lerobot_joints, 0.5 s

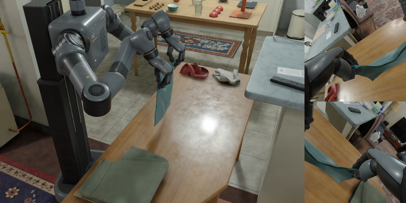R joints 48 61 -48 146 51 -103 90, 433 -82 1004, -15 1 -99, 98 -14 -15, 0, tips 16 39 124, 24 51 125, 6 49 125, -13 48 121. L joints 30 31 -29 136 31 -115 48, 466 126 1003, -15 2 -99, -98 15 15, 0, tips 16 -44 120, 25 -59 125, 6 -57 124, -13 -52 121. Torso joints 640. Base. Camera 586 -1157 1657, -15 81 -57, 99 17 -1
{"right_j1.pos": 47.9, "right_j2.pos": 60.9, "right_j3.pos": -48.5, "right_j4.pos": 145.6, "right_j5.pos": 51.3, "right_j6.pos": -102.8, "right_j7.pos": 90.2, "right_grip.pos": 0, "right_thumb_x.pos": 16.0, "right_thumb_y.pos": 38.8, "right_thumb_z.pos": 123.8, "right_index_x.pos": 23.8, "right_index_y.pos": 50.5, "right_index_z.pos": 125.0, "right_middle_x.pos": 5.6, "right_middle_y.pos": 48.9, "right_middle_z.pos": 124.5, "right_ring_x.pos": -12.6, "right_ring_y.pos": 47.7, "right_ring_z.pos": 120.9, "left_j1.pos": 29.6, "left_j2.pos": 31.3, "left_j3.pos": -28.9, "left_j4.pos": 135.8, "left_j5.pos": 31.0, "left_j6.pos": -115.0, "left_j7.pos": 47.9, "left_grip.pos": 0, "left_thumb_x.pos": 15.6, "left_thumb_y.pos": -44.0, "left_thumb_z.pos": 120.2, "left_index_x.pos": 24.5, "left_index_y.pos": -58.7, "left_index_z.pos": 124.8, "left_middle_x.pos": 5.6, "left_middle_y.pos": -56.7, "left_middle_z.pos": 123.9, "left_ring_x.pos": -13.0, "left_ring_y.pos": -51.9, "left_ring_z.pos": 121.0, "t1.pos": 640.1, "forward.pos": 0.0, "left.pos": 0.0, "turn_left.pos": 0.0}

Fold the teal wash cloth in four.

{"right_j1.pos": 47.9, "right_j2.pos": 61.0, "right_j3.pos": -48.3, "right_j4.pos": 145.7, "right_j5.pos": 51.4, "right_j6.pos": -102.8, "right_j7.pos": 90.2, "right_grip.pos": 0, "right_thumb_x.pos": 21.6, "right_thumb_y.pos": 72.4, "right_thumb_z.pos": 107.2, "right_index_x.pos": 21.9, "right_index_y.pos": 29.1, "right_index_z.pos": 114.2, "right_middle_x.pos": 5.6, "right_middle_y.pos": 38.6, "right_middle_z.pos": 119.0, "right_ring_x.pos": -13.0, "right_ring_y.pos": 47.8, "right_ring_z.pos": 120.9, "left_j1.pos": 29.6, "left_j2.pos": 31.3, "left_j3.pos": -29.0, "left_j4.pos": 135.8, "left_j5.pos": 31.0, "left_j6.pos": -115.0, "left_j7.pos": 47.9, "left_grip.pos": 0, "left_thumb_x.pos": 20.4, "left_thumb_y.pos": -66.3, "left_thumb_z.pos": 109.0, "left_index_x.pos": 22.6, "left_index_y.pos": -38.5, "left_index_z.pos": 116.0, "left_middle_x.pos": 5.6, "left_middle_y.pos": -47.8, "left_middle_z.pos": 119.6, "left_ring_x.pos": -13.1, "left_ring_y.pos": -51.8, "left_ring_z.pos": 121.0, "t1.pos": 640.1, "forward.pos": 0.0, "left.pos": 0.0, "turn_left.pos": 0.0}
